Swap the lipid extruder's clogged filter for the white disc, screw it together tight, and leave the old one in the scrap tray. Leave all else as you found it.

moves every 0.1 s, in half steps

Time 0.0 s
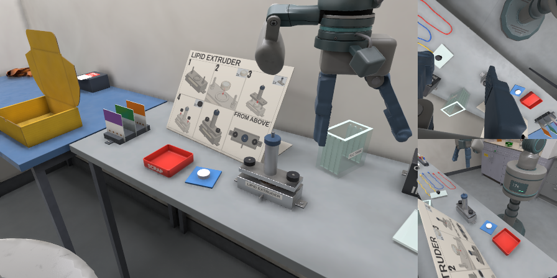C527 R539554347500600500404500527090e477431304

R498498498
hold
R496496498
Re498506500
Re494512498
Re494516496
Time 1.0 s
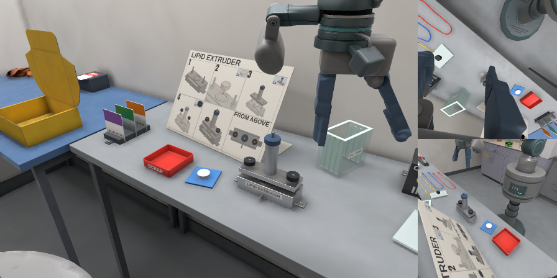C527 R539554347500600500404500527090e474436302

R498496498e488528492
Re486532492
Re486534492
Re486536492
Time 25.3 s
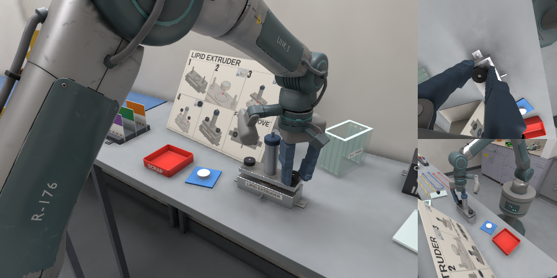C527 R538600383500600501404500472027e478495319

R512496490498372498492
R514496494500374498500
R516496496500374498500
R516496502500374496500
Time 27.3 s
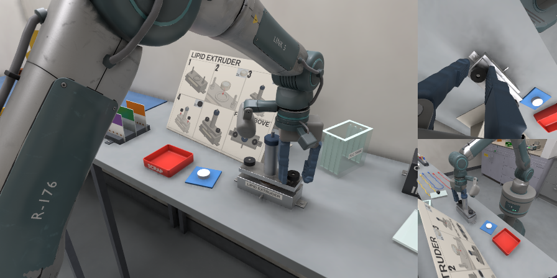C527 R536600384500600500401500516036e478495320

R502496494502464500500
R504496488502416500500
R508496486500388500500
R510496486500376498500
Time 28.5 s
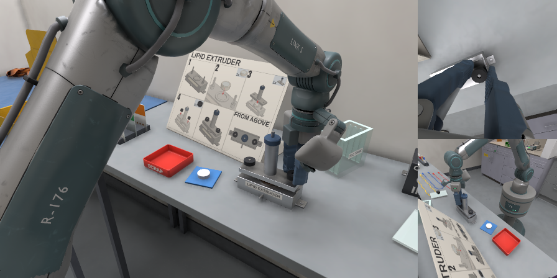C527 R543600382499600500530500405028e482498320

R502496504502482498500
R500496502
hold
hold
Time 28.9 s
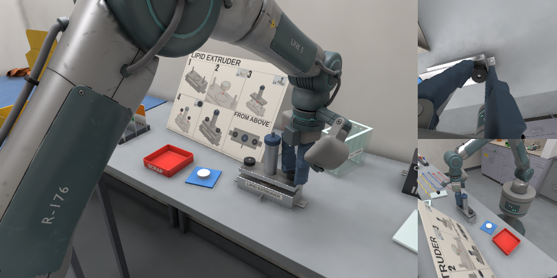C527 R544600382500600500538500408028e482498320

R496496498500528498510
R494496494500558498507
R488496492502590500500
R480496490502612500500
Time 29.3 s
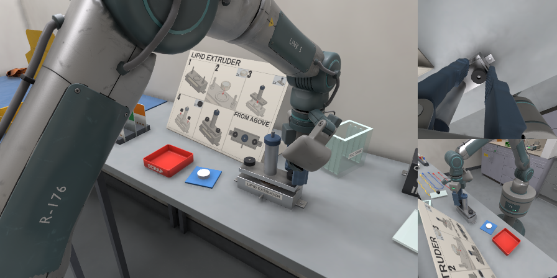C527 R542600381500600500496500400036e481497320

R476496492502624500500
R476496496500626500500
R478496502500626500500
R480498508500626502500
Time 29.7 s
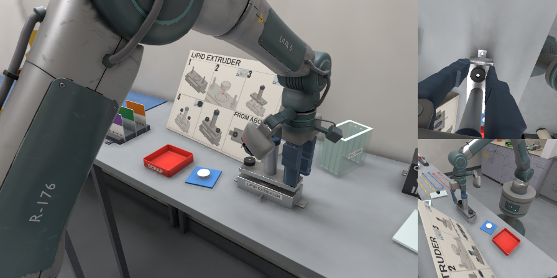C527 R538599381501600500421500439036e478495319

R482498512502626502500
R488498514502622500500
R492496512502604500500
R496498508500574500486
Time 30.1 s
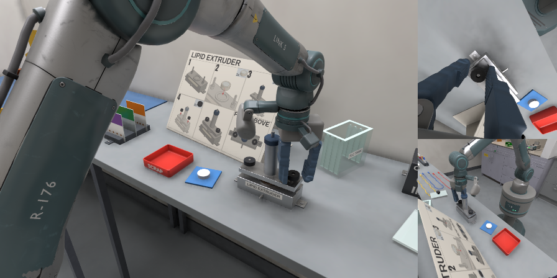C527 R537599384500600500401500512036e477495320

R498498500500518500500
R502498494500462500500
R502496490502414500500
R506496488500388500500
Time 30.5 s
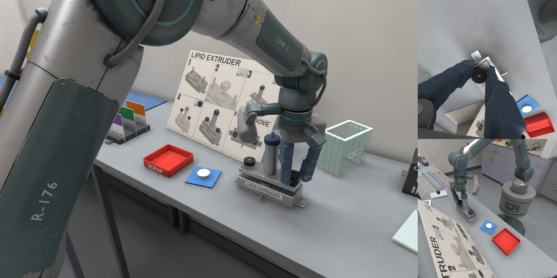C527 R538600383500600501402500482028e478495320

R510496488500376498500
R512494490500374498490
R514494494500374498500
R516494496498374498500
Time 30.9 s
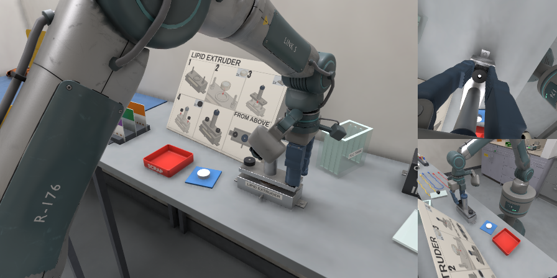C527 R540600381499600500450500413027e479495319

R516494502500374496500
R514494504500378496500
R512494506500398498500
R508494506502426498510
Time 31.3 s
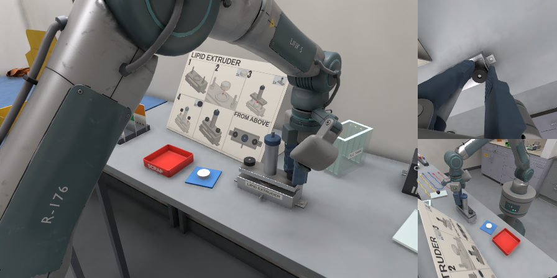C527 R543600382499600500525500403027e481497320

R502496500502482498509
R496496494502536498500
R488496490500584498500
R480496490500612500500
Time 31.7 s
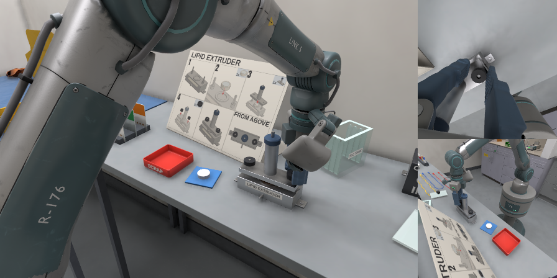C527 R542599381500600500496500400036e481497319

R476496494500624500500
R478498496500626500500
R478498502500626500500
R480498508502626502500
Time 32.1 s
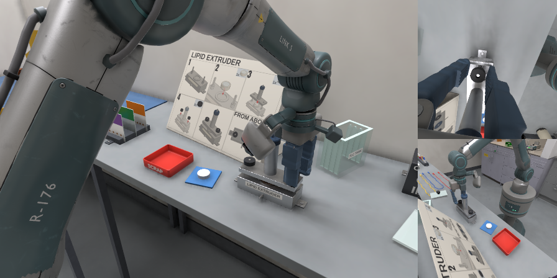C527 R538599381501600500421500439036e478495319

R482498512502626502500
R488498512502622500500
R492498512500602500500
R496496508500574500486
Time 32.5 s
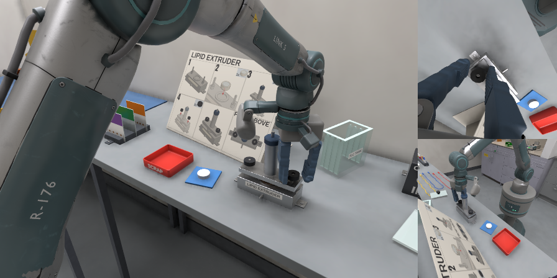C527 R536599384500600500401500511036e477495320

R498496502500518500500
R502496494502464500500
R504496488500416500500
R508496486500388500500
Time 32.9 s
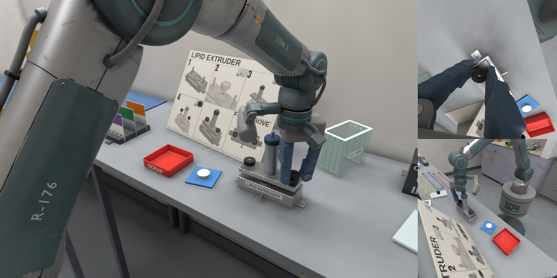C527 R537599383500600500400500492029e478495319

R510496488500376498500
R514496490500374498500
R514496494500374498490
R516496498500374498500
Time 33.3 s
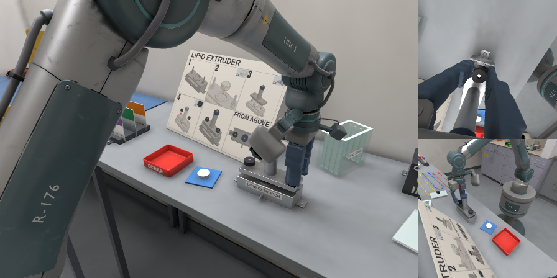C527 R540599381499600501441500419029e479495319

R516496502500374498500
R514496506500378496500
R512496508500398496500
R506496508500426498510
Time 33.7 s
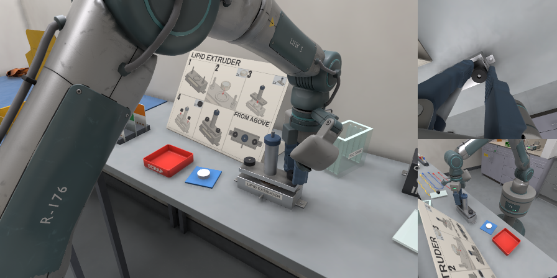C527 R543599382500600500525500403028e481497320

R500496502502482498507
R494496496502536498500
R488496492502586498500
R480496490500612500500
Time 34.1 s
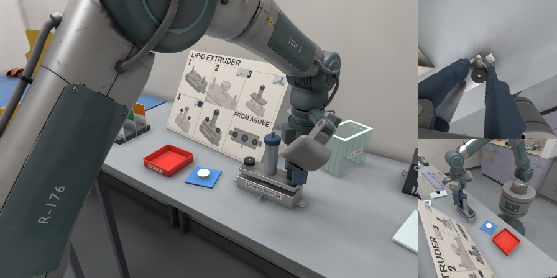C527 R542599382500600500496500400035e481496319

R478498492500626500500
R478498496500626500500
R478498502502626500500
R478496508502626502500
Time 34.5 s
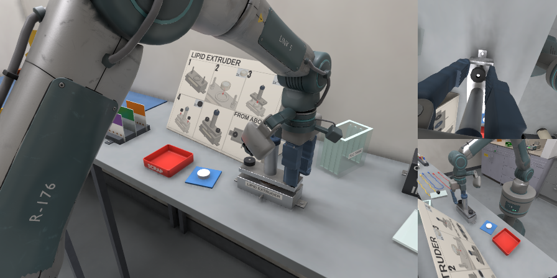C527 R538599381501600500421501439035e478495319

R482496512502626502500
R488498514500622502500
R492498512500602500500
R496498508500572500486
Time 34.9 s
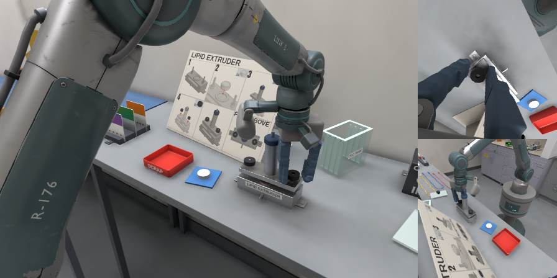C527 R536599384500600500401500512035e478495320

R500496502502518500500
R502496494502464500500
R504496488500416500500
R506496486500388498500
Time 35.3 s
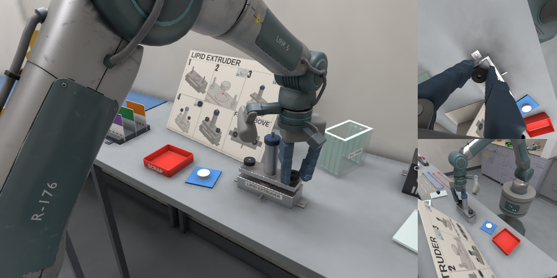C527 R538599383500600500402500482028e478495319

R510496488500376498500
R512496490500374498490
R514496494498374498500
R516496498498374496500
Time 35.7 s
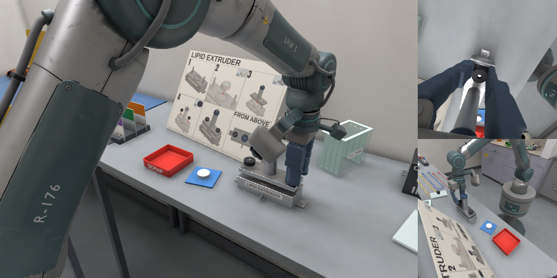C527 R540599381499600500451500413028e479495319

R516496502500374496500
R514496506500378498500
R510496506500398498500
R508496506502424498500
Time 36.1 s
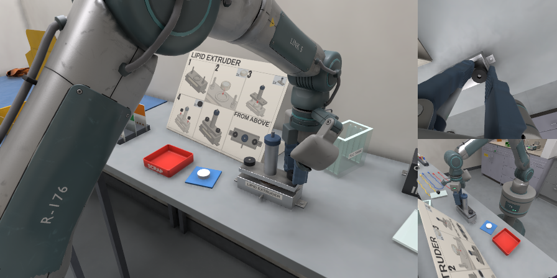C527 R543599382499600500525500403027e481497320

R504496504502456498500
hold
hold
hold
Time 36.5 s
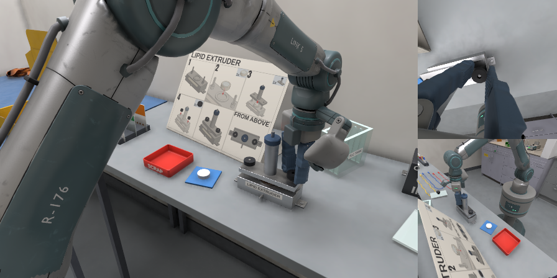C527 R544599383500600500538500407027e482498320

R496496498502526498510
R492496494502556498508
R488496490502590500500
R482496490502612502500
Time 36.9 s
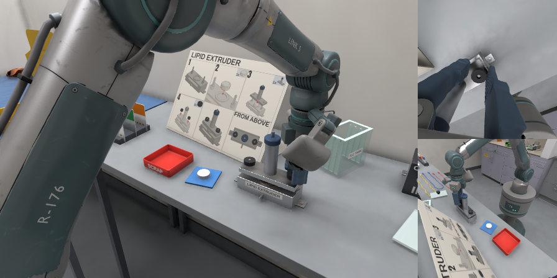C527 R542599381500600500496500400036e481496319

R478496492502624502500
R476498496500626500500
R478498502500626500500
R478498508500626500500
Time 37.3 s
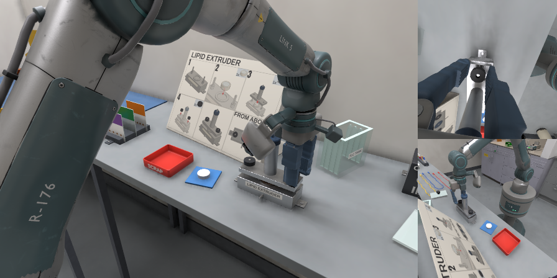C527 R538599381501600500421501439036e478495319

R482498512502626502500
R488496514502622502500
R494496512502604502500
R496498508500574500486
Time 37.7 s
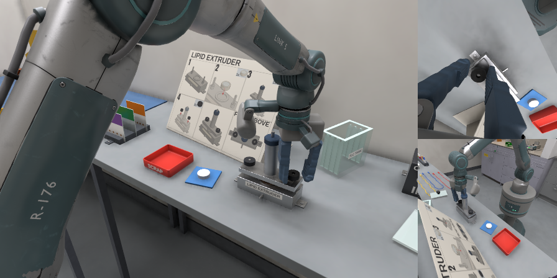C527 R537599384500600500401500512036e478495320

R498498500500518500500
R502496494500462500500
R504496490500414500500
R508496488500388498500
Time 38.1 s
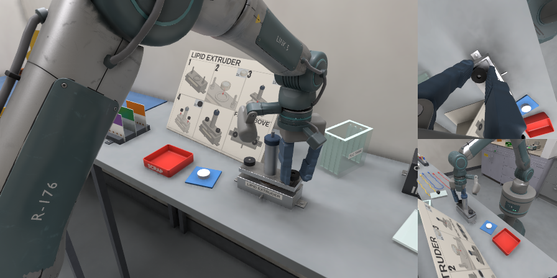C527 R537599383500600500402500482029e478495320

R510496488500376498500
R514496492500374498490
R514496496500374498500
R516496498500374498500
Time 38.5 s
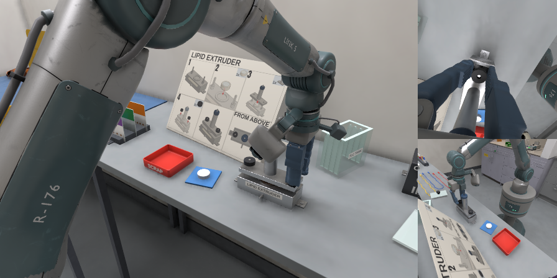C527 R541599381499600500450500413028e479496319

R516494504500374498500
R514494506500378498500
R510496508502398498500
R506496508502428498510
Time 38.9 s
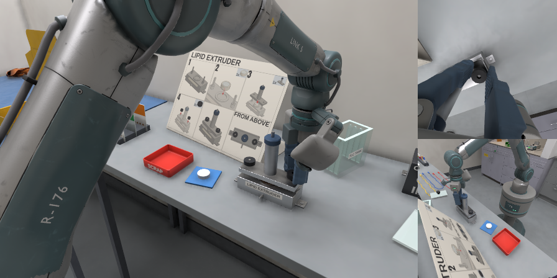C527 R543599382499600500525500403028e481497320

R500496502502482498507
R494496496502536498500
R488496492502584498500
R480496490500612500500
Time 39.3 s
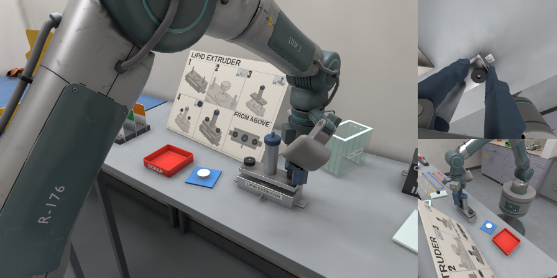C527 R542599381500600500496500400036e481496319

R476496492500626500500
R478496496502626500500
R478496504502626500500
R480498508502626502500
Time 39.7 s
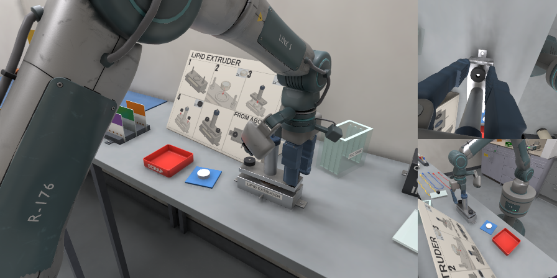C527 R538599381501600500421501439036e478494318

R484498512500626502500
R488498512500622502500
R492496512502602500500
R496498508502574500486
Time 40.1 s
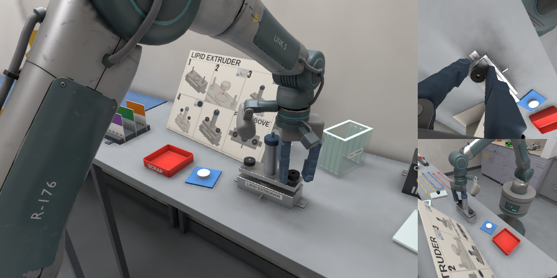C527 R537599384500600500401500511036e477495320

R498496502502518500500
R502498494500464500500
R506496488500416500500
R506496486500390500500
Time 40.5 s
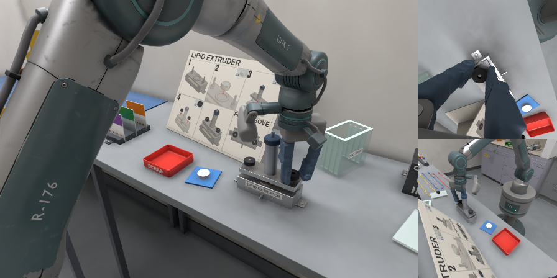C527 R538599383500600501402500482027e478495319

R510496488500376498500
R512496490500374498492
R514496494498374498500
R514496496498374496500
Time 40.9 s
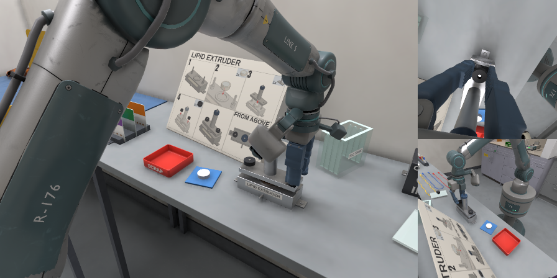C527 R540599381499600500450500413027e479496319

R516496502500374496500
R514494504500378496500
R512492506500398498500
R508490506500422498500
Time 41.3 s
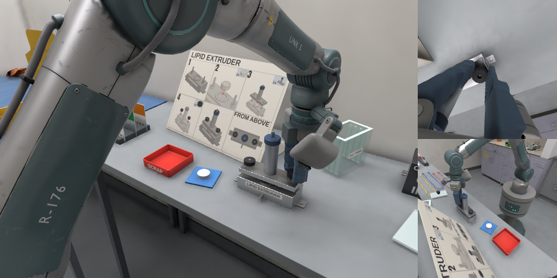C527 R543598382500600500525500403027e481497320

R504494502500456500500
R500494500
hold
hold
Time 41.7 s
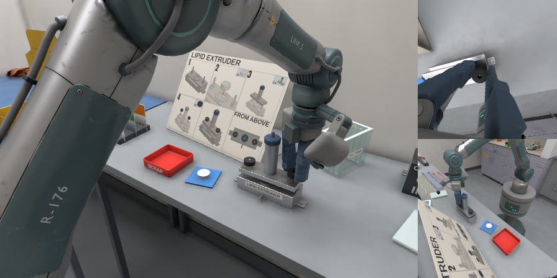C527 R544598383500600500537500407027e481497320

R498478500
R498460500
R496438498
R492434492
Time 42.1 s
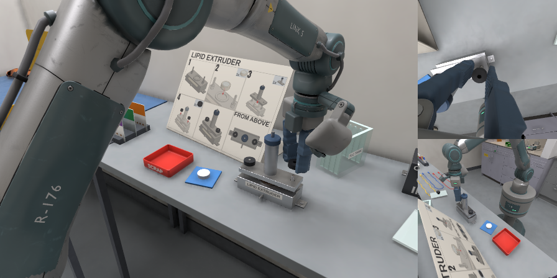C527 R544590383500600500537500407028e480496319

R482462476
R469504458
R457546443
R453566437500502500500
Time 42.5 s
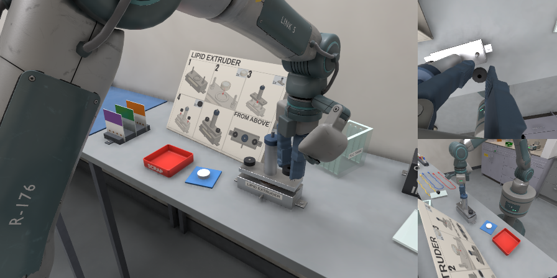C527 R538593374500600500537500407027e475491314

R451580435
R455580441500502500500
R469576458
R484570478
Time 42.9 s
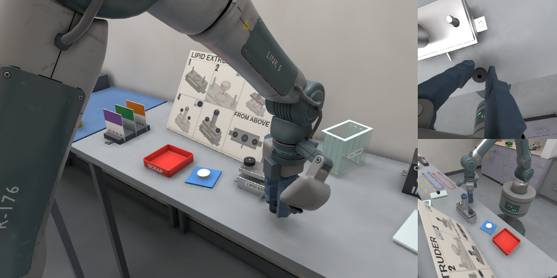C527 R530609364500600501536501407027e473488310

R494554492
R496536498
R496514498500500498500
hold
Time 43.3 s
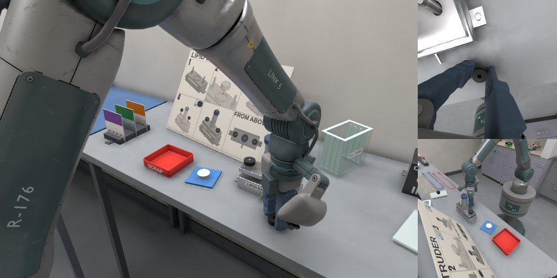C527 R530615364500600501536500407027e476491313

hold
R498498500500500500500
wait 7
R498498498500500500513
hold
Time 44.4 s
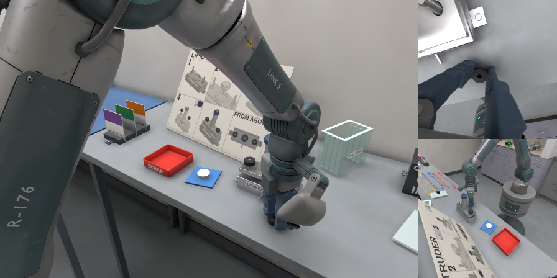C527 R530615364500600501536500407027e476491313

R498500498
R498500498
R498500498
hold
R498498496
hold
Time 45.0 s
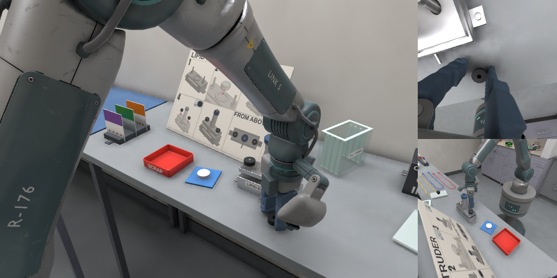C527 R530615364500600501536500407040e476491313

hold
hold
R500484496
R498466496500504500500
